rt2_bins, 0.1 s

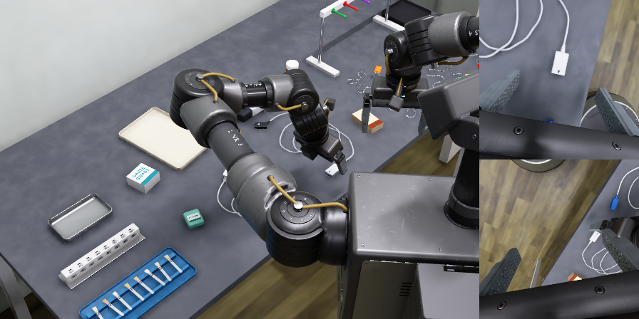R 453 58 283, 0 0 -100, 0 100 0, 110. L 556 189 80, 31 -25 -92, -63 -77 0, 102. Camera -678 279 1262, 72 7 -70, 9 -100 -1

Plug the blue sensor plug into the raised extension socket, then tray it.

0 128 128 128 128 128 128 0 131 126 120 128 128 128 95
